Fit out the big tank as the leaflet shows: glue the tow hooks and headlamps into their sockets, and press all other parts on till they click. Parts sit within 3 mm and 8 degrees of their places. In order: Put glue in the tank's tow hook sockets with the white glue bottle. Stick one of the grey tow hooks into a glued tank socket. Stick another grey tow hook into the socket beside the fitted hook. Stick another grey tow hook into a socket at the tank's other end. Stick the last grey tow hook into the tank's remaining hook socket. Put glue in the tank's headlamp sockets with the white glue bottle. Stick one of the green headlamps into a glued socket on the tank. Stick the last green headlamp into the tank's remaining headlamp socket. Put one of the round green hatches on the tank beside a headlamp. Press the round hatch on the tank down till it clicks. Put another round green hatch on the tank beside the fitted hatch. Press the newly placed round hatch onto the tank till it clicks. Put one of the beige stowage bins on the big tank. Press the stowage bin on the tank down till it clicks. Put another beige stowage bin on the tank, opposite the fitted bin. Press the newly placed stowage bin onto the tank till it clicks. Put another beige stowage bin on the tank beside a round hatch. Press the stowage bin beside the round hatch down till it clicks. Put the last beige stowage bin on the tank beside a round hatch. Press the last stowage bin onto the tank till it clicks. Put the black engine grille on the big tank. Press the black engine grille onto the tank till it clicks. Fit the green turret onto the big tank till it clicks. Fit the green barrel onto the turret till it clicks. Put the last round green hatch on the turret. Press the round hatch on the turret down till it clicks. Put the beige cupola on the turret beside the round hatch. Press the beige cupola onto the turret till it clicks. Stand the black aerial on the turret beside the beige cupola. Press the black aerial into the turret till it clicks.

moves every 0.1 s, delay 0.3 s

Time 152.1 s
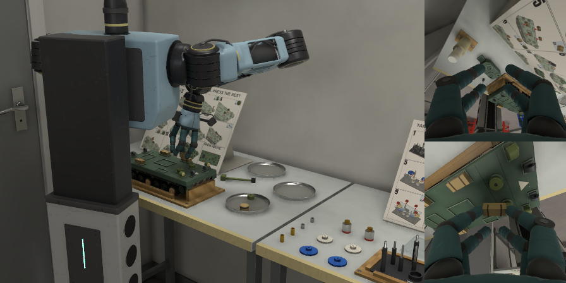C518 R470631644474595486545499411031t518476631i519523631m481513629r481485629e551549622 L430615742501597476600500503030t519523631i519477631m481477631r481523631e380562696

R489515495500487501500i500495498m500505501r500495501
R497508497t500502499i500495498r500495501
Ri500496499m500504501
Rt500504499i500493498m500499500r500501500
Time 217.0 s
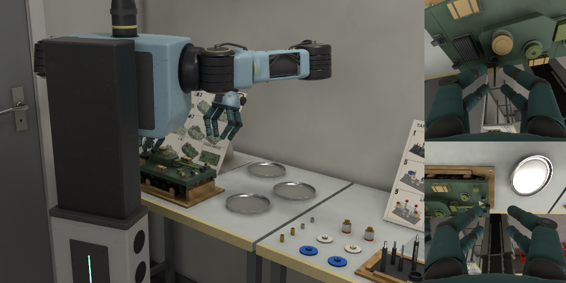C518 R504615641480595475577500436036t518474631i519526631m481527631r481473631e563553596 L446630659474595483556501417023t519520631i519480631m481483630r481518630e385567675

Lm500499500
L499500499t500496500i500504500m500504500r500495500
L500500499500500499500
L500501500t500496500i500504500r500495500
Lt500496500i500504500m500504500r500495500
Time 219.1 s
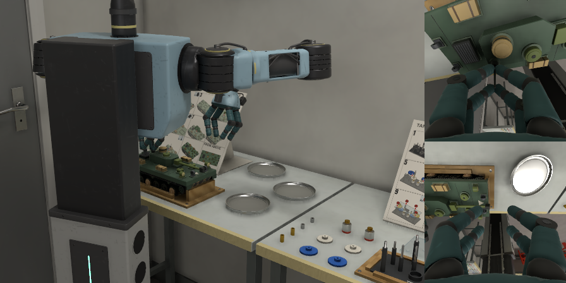C518 R504615640480595476577500436036t518474631i519526631m481527631r481473631e563553596 L447631660475596484556500417000t518507630i519492630m481493631r481504631e385567675

L499496499
hold
hold
hold
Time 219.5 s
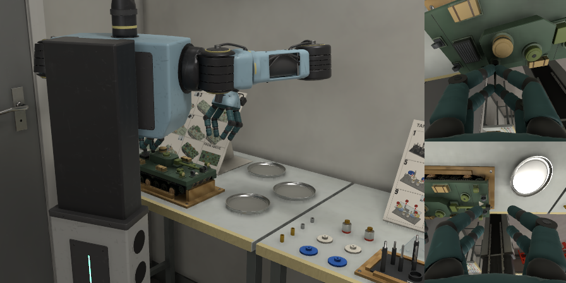C518 R504616641480595475577500436036t518474631i519526631m481527631r481473631e563553596 L446631660475595483556500417000t518506630i519494629m481493631r481504631e385567675

Lt500496499i500507498m500508497r500491496
Lt500498500i500504499m500504498r500495498
Lt500499500i500502499m500502499r500497499
L499500499t500499499i500501499m500501500r500499500
Lt500501499i500499499m500499500r500502500
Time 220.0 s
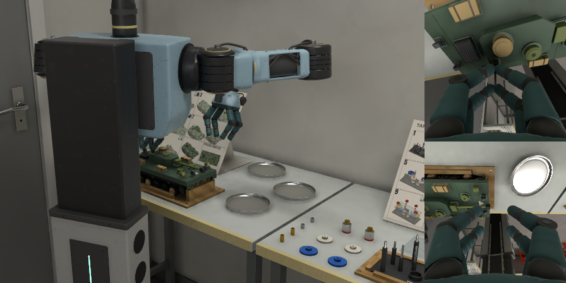C518 R504615641480595475577500436036t518474631i519526631m481527631r481473631e563553596 L446630660474595483556500417000t518507631i519493631m481493631r481505631e385567675

Lt500503499i500498499m500496500r500504500
L499491499t500510499i500490499m500490499r500513499
L499475499t500524500i500477500m500479500r500524500
L488466505t500526501i500474501m500474500r500529500
L467468515
L448476524i500489500r500512499
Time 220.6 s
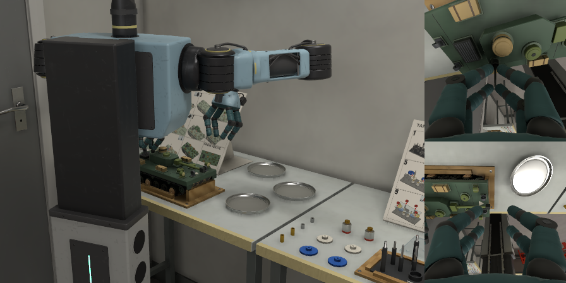C518 R504615641480595475577500436036t518474631i519526631m481527631r481473631e563553596 L446630660474595483556500417007t518512630i519488630m481488631r481509631e385567675

L439482528
L444486526
L456489520
L472493512
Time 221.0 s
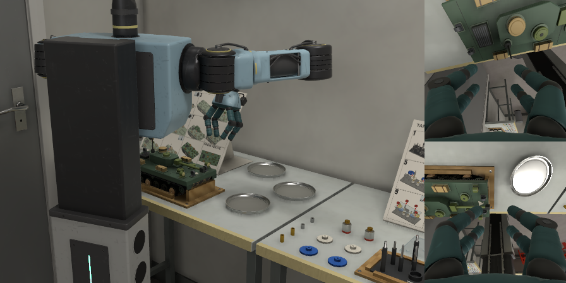C518 R504615641480595475577500436036t518474631i519526631m481527631r481473631e563553596 L438619664475595483556500417056t518537631i519464631m481464631r481536632e375561674

L486496505
hold
L499500500
hold
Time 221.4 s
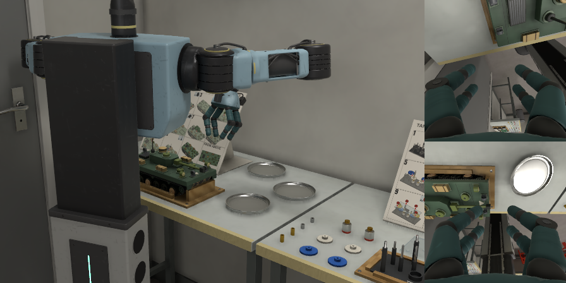C518 R504615641480595475577500436036t518474631i519526631m481527631r481473631e563553596 L421615672475595483556500417059t518537631i519462631m481463631r481538631e360559669

hold
hold
hold
hold
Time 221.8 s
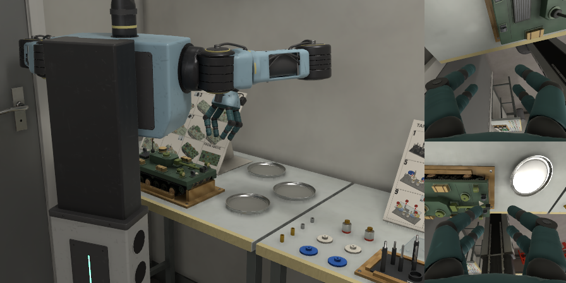C518 R504615641480595475577500436036t518474631i519526631m481527631r481473631e563553596 L420615672474595483556500417059t518537631i519462631m481463631r481538631e359558668

hold
hold
hold
hold
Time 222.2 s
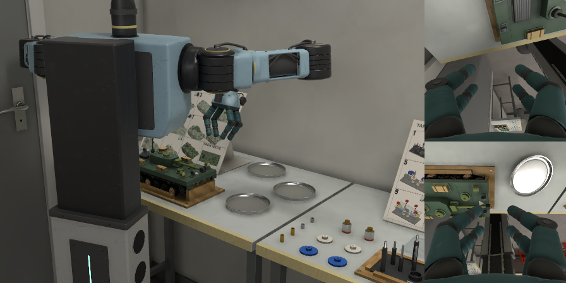C518 R504615641480595475577500436036t518474631i519526631m481527631r481473631e563553596 L420615672474595483556500417059t518537631i519462631m481463631r481538631e359558668

hold
hold
hold
hold
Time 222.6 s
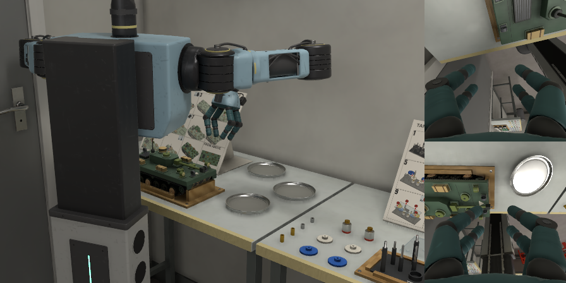C518 R504615641480595475577500436036t518474631i519526631m481527631r481473631e563553596 L420615672474595483556500417059t518537631i519462631m481463631r481538631e359558668

done
